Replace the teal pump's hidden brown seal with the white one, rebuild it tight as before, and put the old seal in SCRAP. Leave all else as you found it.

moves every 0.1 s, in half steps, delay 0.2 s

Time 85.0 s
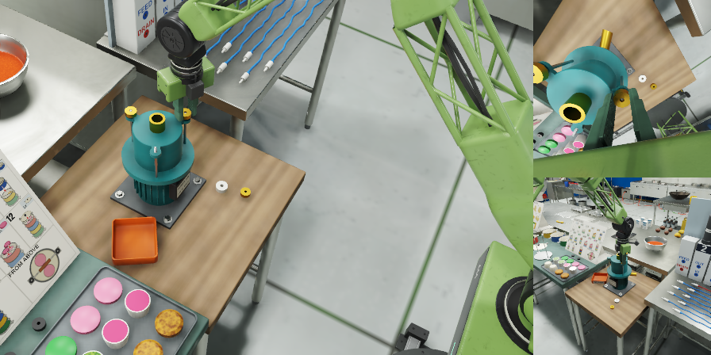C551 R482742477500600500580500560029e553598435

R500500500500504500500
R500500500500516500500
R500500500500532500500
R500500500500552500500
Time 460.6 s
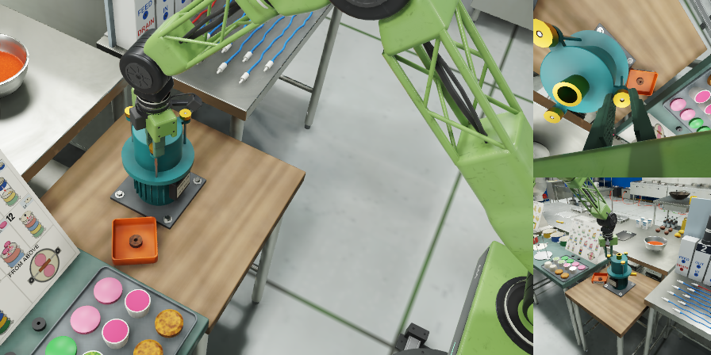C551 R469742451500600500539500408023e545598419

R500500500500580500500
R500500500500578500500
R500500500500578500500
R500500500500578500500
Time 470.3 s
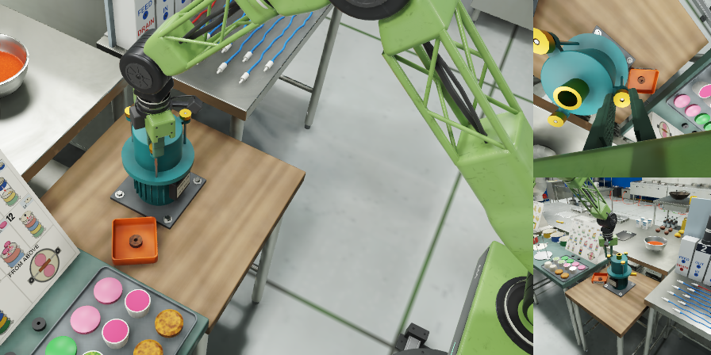C551 R469742451500600500531500405023e545598419

R500498500500580500500
R500498500500580500500
R500498500500578500500
R500498500500578500500
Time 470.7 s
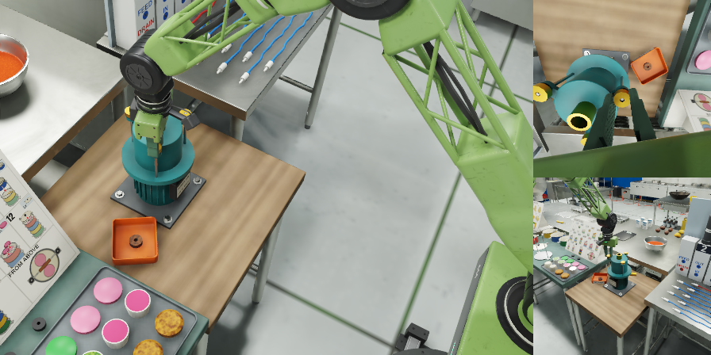C551 R469742451500600500472500404023e545598419

R500498500500578500500
R500498500500578500500
R500498500500580500500
R500498500500580500500
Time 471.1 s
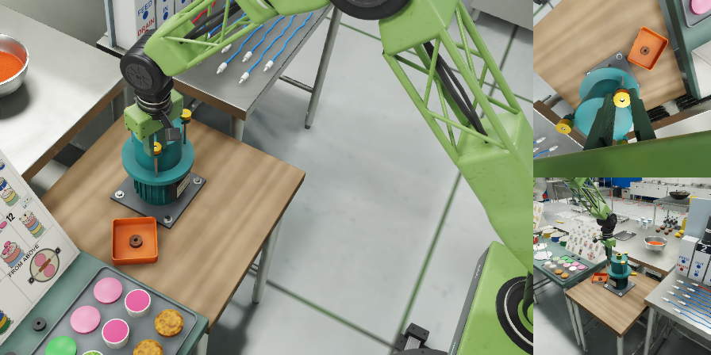C551 R469742451500600500423500437023e545598419

R501498501500578500500
R501498501500578500500
R500498500499580499500
R500498500499580499500
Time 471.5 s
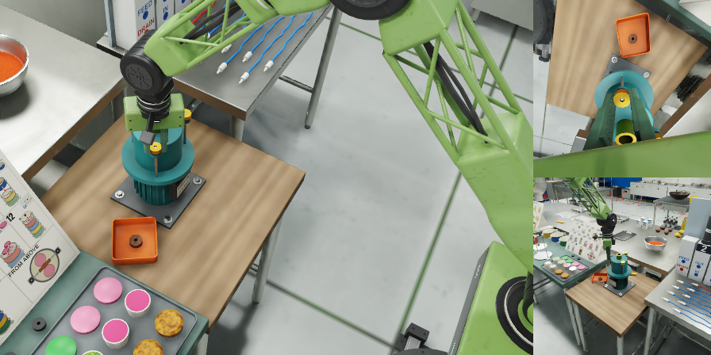C551 R469742451499600500400499492023e545598419

R501498501500578500500
R501498501500578500500
R501498501500578500500
R501498501501578499500
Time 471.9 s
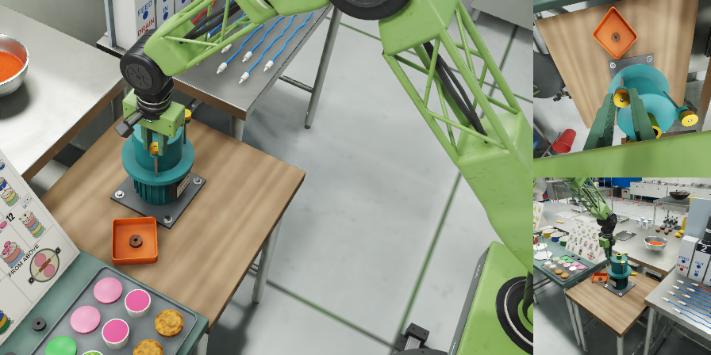C551 R469742451499600500413500550023e545598419

R501498501501580499500
R500498500500580500500
R501498501500578500500
R501498501500574500500
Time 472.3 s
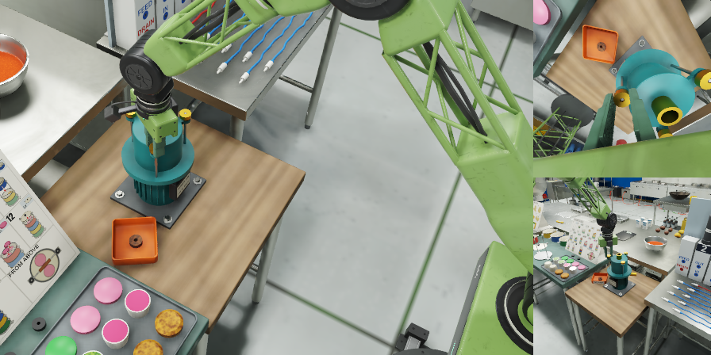C551 R469742451500600500457500590023e545598419

R501498501500550500500
hold
hold
hold
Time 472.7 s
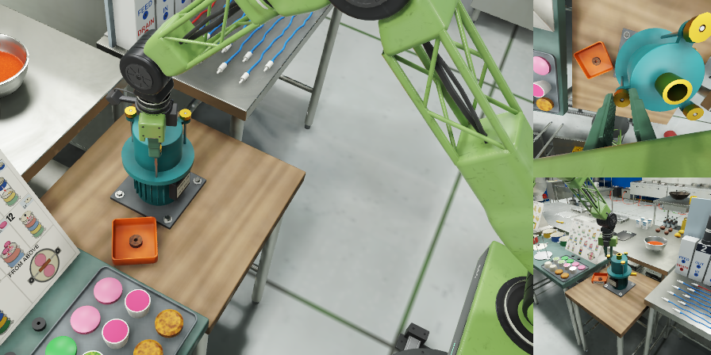C551 R469742451500600500500500600023e545598419

R500498500500500500511
hold
hold
hold
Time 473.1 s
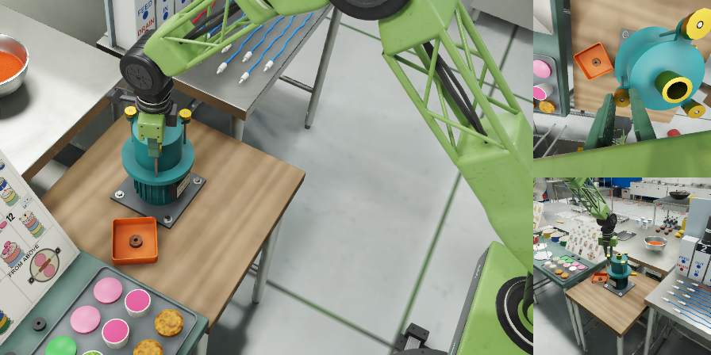C551 R469742451500600500501500600032e545598419

R500500500500492500500
R500502500500478500500
R500502500500460500500
R500502500500440500500
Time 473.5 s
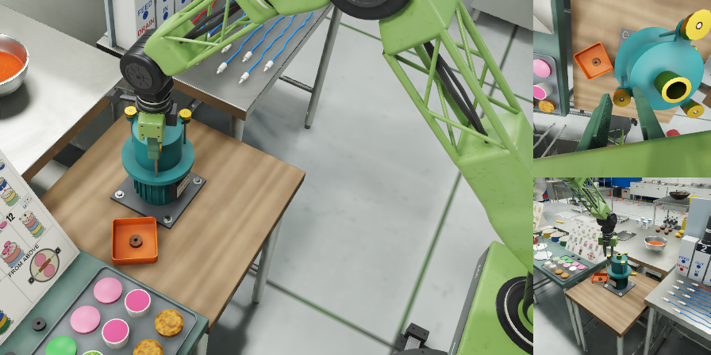C551 R469742451500600500496500600034e545598419

R500500500500424500500
R500500500500420500500
R500500500500420500500
R500500500500420500500
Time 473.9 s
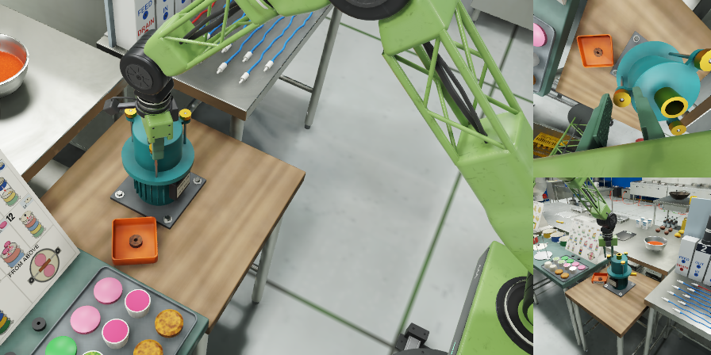C551 R469742451500600500450500587034e545598419

R500500500500420500500
R500500500500422500500
R500500500500422500500
R500500500500420500500
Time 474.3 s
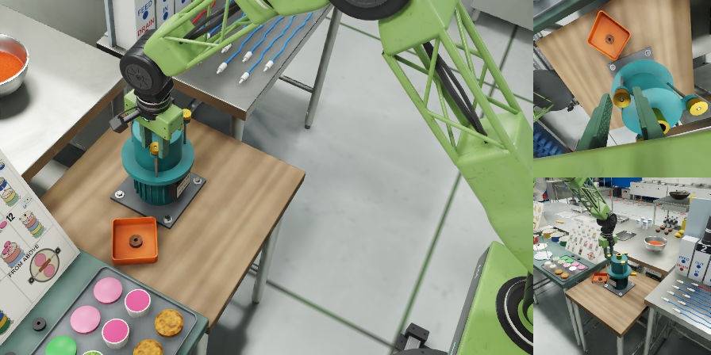C551 R469742451500600500409500542034e545598419

R500500500500420500500
R500500500500420500500
R500500500500420500500
R500500500500420500500
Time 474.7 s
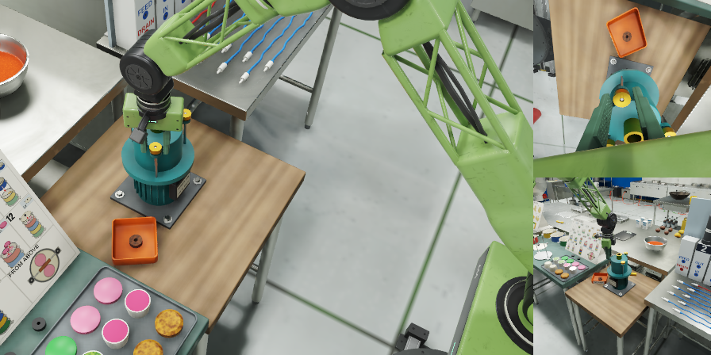C551 R469742451500600500402500483034e545598419

R500500500500420500500
R500500500500422500500
R501500501500422500500
R501500501500420500500
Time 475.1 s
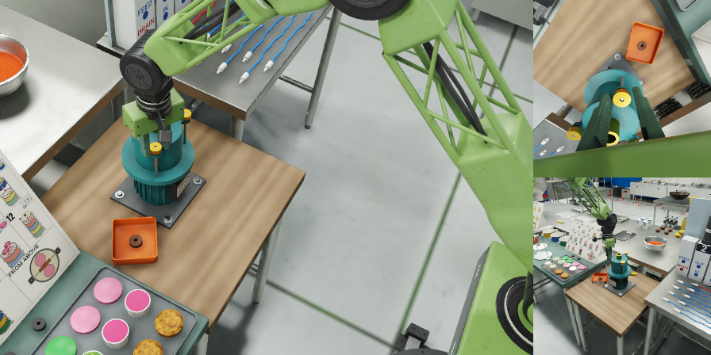C551 R469742451500600500429500429034e545598419

R500500500500420500500
R499500499500420500500
R500500500500420500500
R500500500500420500500
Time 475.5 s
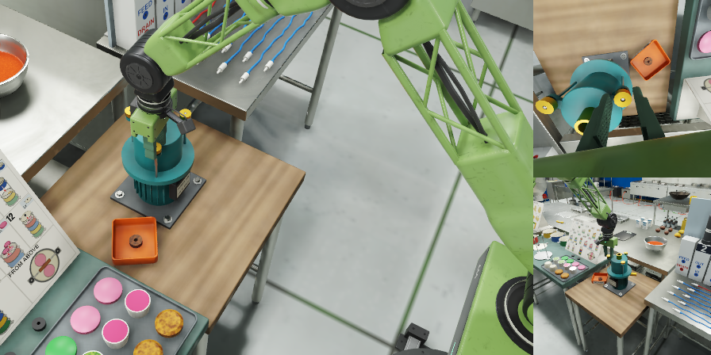C551 R469742451500600500483500402034e545598419

R500500500500420500500
R500500500500420500500
R500500500500422500500
R500500500500422500500
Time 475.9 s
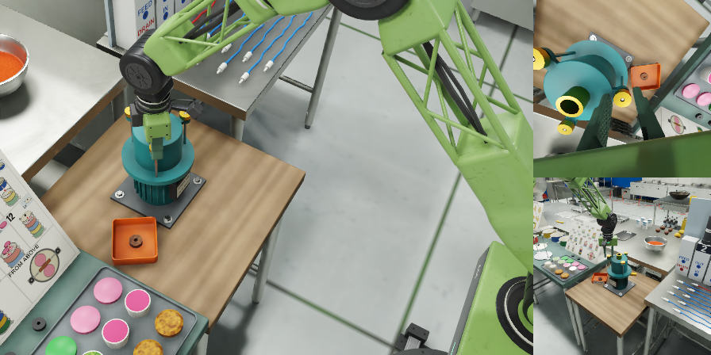C551 R469742451500600500543500410034e545598420

R500500500500420500500
R500500500500420500500
R500500500500420500500
R500500500500420500500
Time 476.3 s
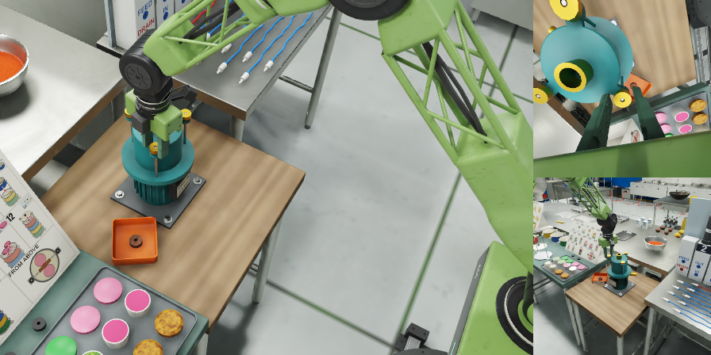C551 R469742451500600500587500450034e545598419

R500500500500420500500
R500500500500420500500
R500500500499422501500
R500500500499422501500
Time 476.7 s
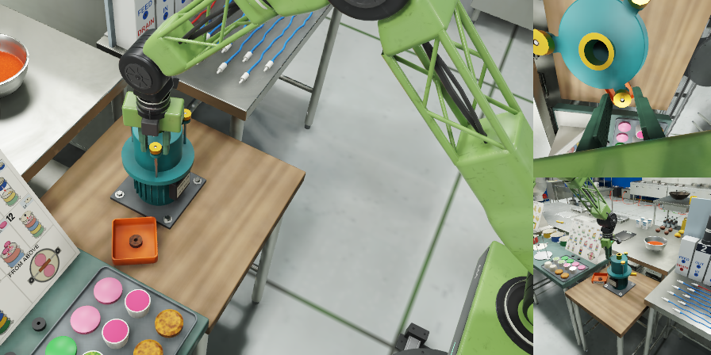C551 R469742451500600500600500509034e545598419

R500500500500420500500
R500500500500432500500
R500500500500464500500
hold
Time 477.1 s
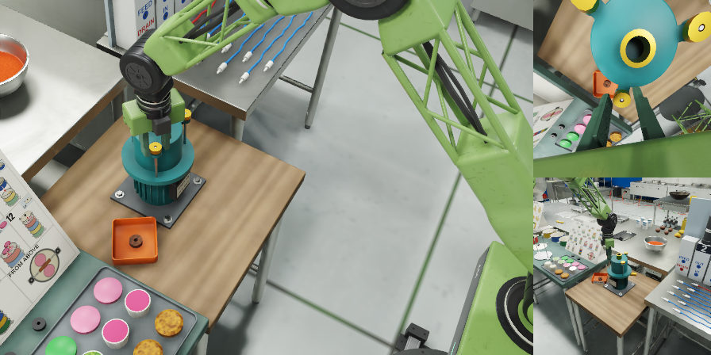C551 R469742451500600500577500564034e545598420

hold
R500500500500500500466
hold
hold
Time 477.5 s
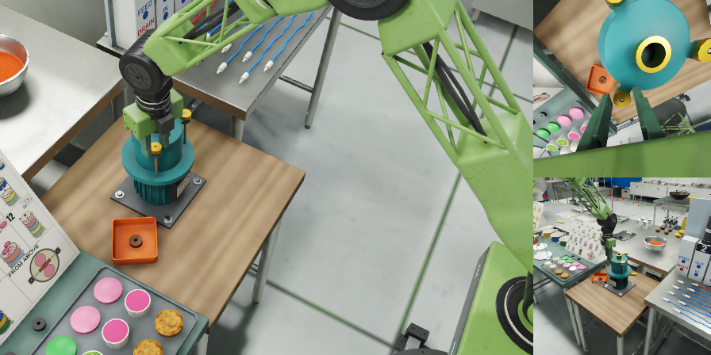C551 R469742451500600500571500571034e545598420

hold
hold
hold
R500500500500514500500
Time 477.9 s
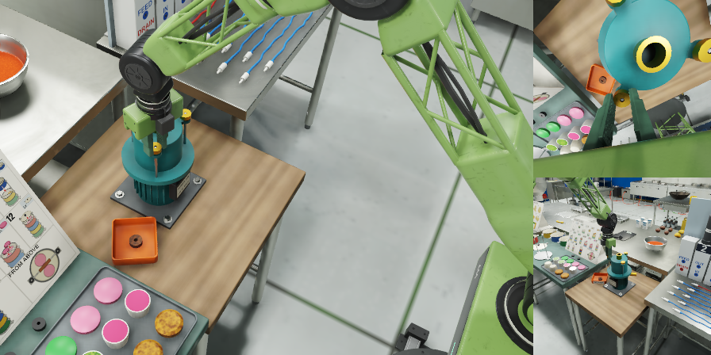C551 R469742451500600500571500571023e545598419

R500500500500544500500
R500500500500568500500
R500500500500578500500
R500500500500580500500
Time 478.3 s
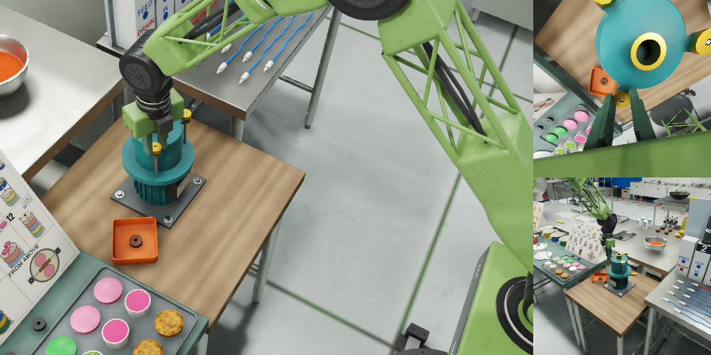C551 R469742451500600500585500553023e545598420

R500500500500578500500
R500500500500578500500
R500500500500578500500
R500498500500578500500
